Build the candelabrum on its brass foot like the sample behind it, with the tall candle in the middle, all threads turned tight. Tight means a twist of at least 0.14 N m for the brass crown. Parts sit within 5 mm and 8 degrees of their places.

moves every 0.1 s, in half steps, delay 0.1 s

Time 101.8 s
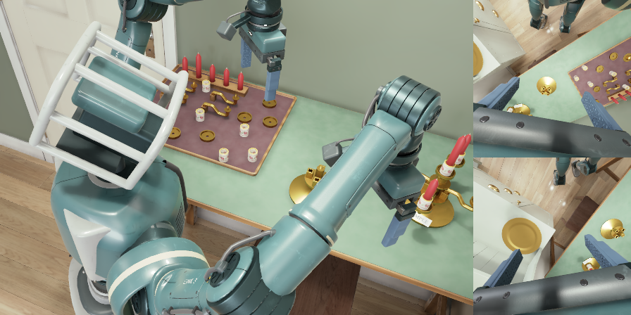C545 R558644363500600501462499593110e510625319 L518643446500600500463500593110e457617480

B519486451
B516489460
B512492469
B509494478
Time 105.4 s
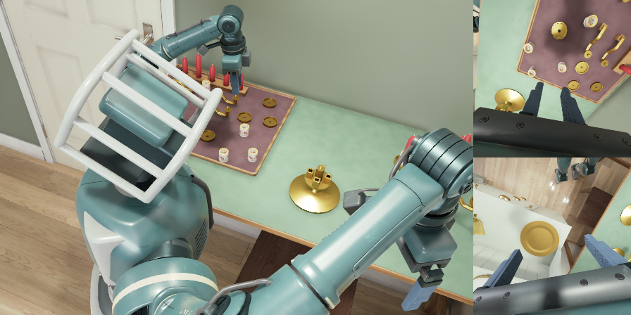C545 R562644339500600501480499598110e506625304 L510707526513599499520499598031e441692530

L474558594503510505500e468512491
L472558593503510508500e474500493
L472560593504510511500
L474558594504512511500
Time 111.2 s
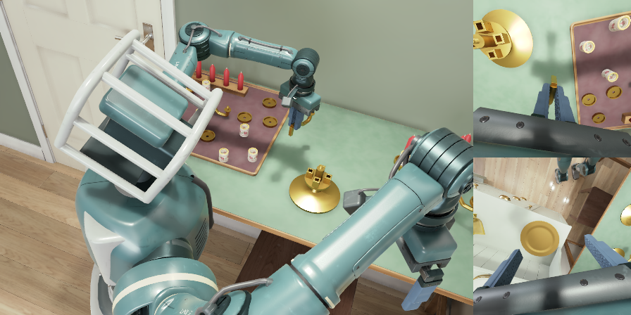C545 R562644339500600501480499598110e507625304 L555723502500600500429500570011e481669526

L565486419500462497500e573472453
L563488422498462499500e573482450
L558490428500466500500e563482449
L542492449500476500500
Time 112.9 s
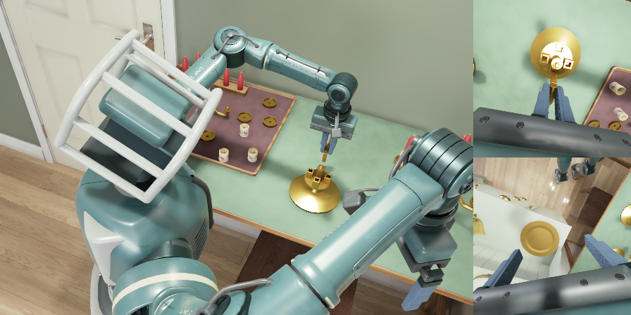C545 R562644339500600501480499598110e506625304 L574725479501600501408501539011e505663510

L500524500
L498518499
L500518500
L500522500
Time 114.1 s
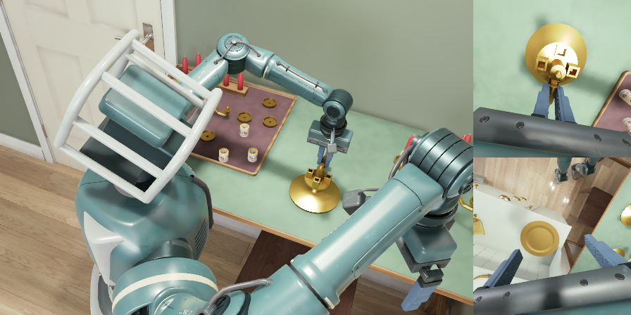C545 R562644339500600501480499598110e506625304 L574736479501600501408501539011e506668511

hold
hold
L500496500
L500486500e498484496
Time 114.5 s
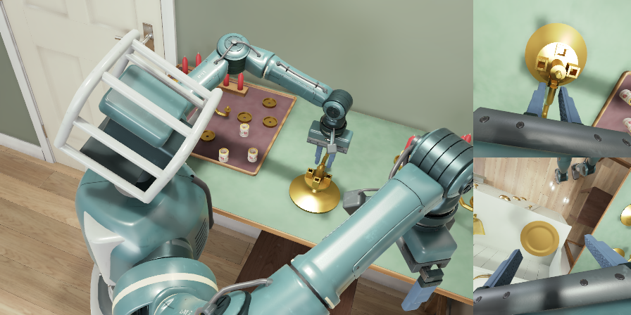C545 R562644339500600501480499598110e506625304 L574736479501600501408501539024e506668511

L499470502500498500500e495478496
L489446509500496500500
L476430519500490500508
L453432539500482500500
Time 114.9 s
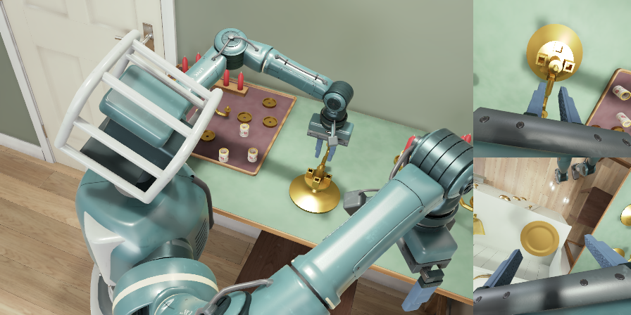C545 R562644339500600501480499598110e506625304 L572728480502600501407501537024e504664511

L430450556500474500500
L418472566500468500500
L413488570500466500500
L413502570500468503500e407520546
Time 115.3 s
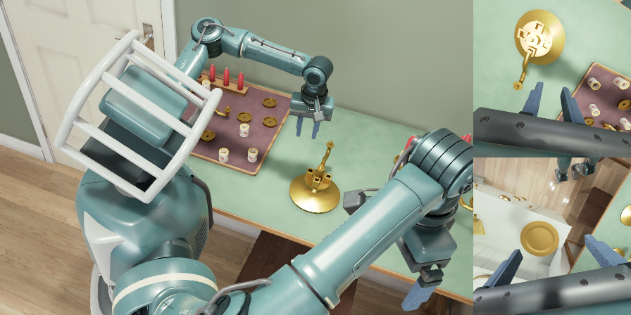C545 R562644339500600501480499598110e507625304 L558719492502600502402502518032e490662520

L413508570500468503500e406528540
L414512568502468501500e406538535
L413516570500468500500
L414518568499468502500
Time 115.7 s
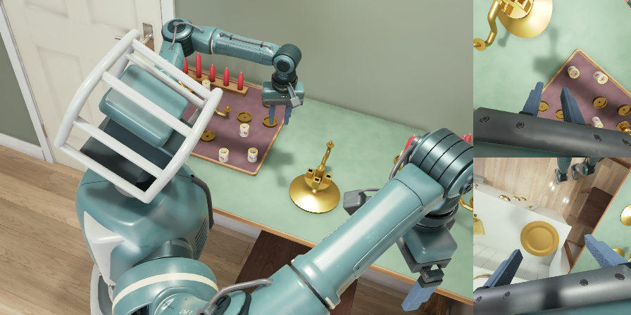C545 R562644339500600501480499598110e507625304 L539721506501600502400501495032e470668528

L415518569499468502500
L415518569502468501500
L414518568502468501500
L413518570502468501500
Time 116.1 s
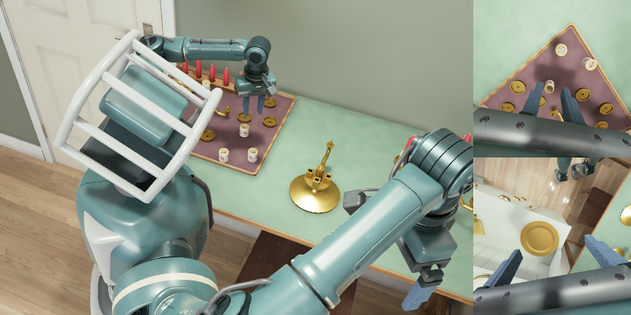C545 R562644339500600501480499598110e507625304 L521724520501600502404501472032e450683531

L415518569500470503500
L415518569499470502500
L414518571500468500500e426540472
L411518571502468501500e427516471
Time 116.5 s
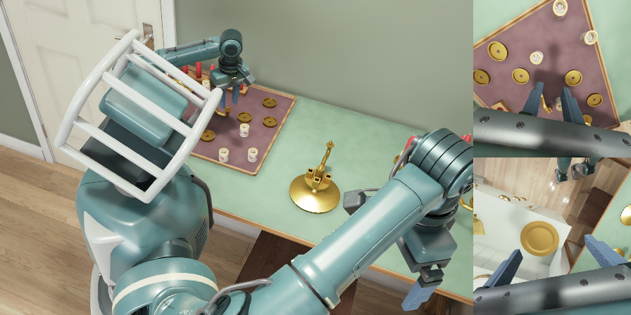C545 R562644339500600501480499598110e506625304 L505728533500600501411501454032e434697528

L411518571502468501500e430496471
L415518569502468501500e437486472
L413518570502468501500e438476470
L414516568502468501500e449464474
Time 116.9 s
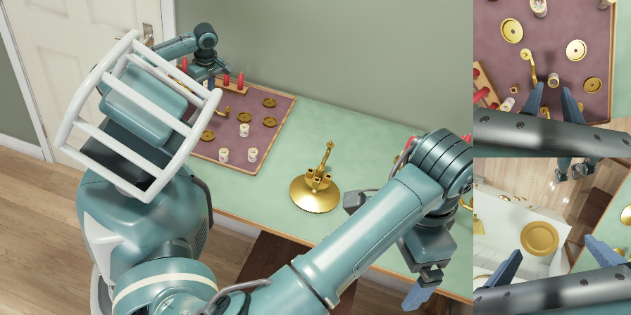C545 R562644339500600501480499598110e506625304 L485732549500600502427501432032e419698521

L414516568500468500500e456470475
L415516569500468500500
L415518569502468501500
L419518565502470501500
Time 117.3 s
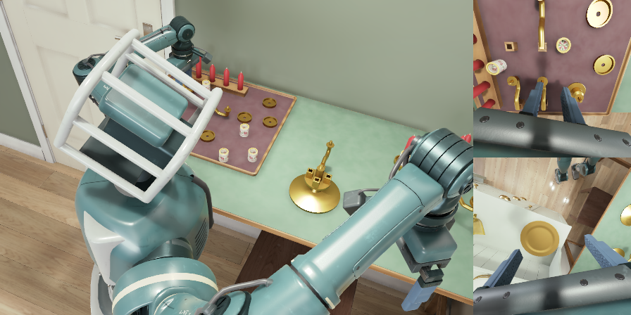C545 R562644339500600501480499598110e506625304 L469735561500600501442501419032e410693516

L427516559500474500500
L446510543500480500500
L465506528502488501500
L484504512502494501500
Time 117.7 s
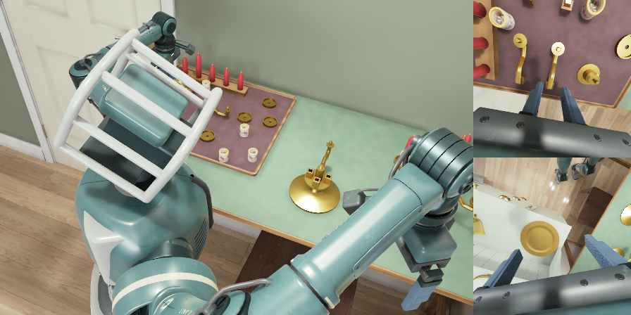C545 R562644339500600501480499598110e506625304 L453738574499600501459500409032e408693514

hold
hold
hold
L500510500
L500524500e500510500
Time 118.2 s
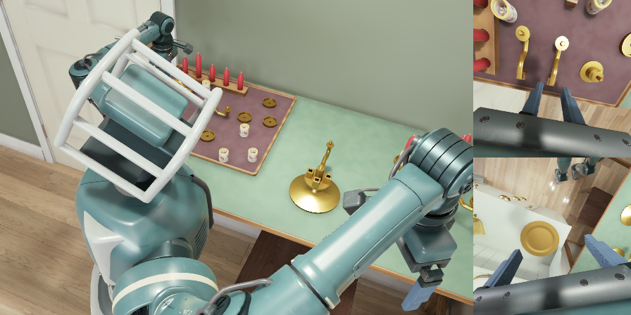C545 R562644339500600501480499598110e506625304 L452739575499600501461501408032e408693514

L500542500e497518495
L500554500501500498500e498514499
L503548500e498506499
L500534500e500504500
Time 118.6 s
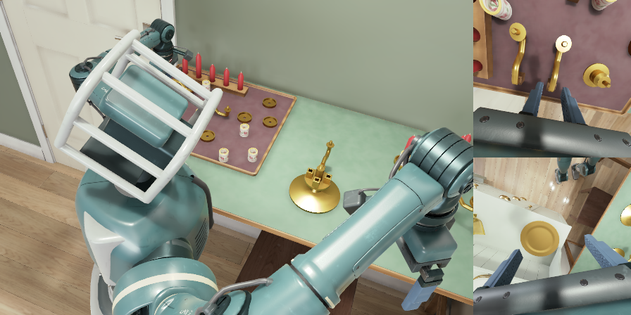C545 R562644339500600501480499598110e507625304 L452746575499600502461501408032e407695513

Le502502501
L500504500
hold
L500500500500500500468
hold
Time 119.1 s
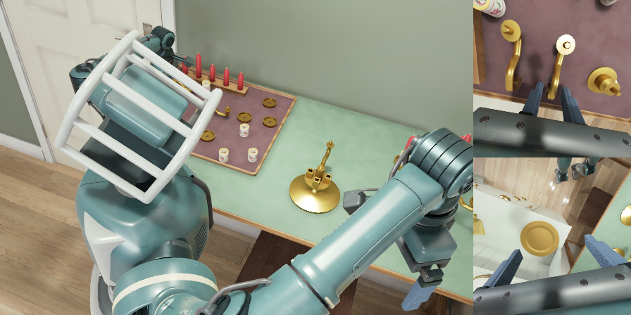C545 R562644339500600501480499598110e507625304 L452751575500600502461501408032e407696513

hold
hold
hold
hold
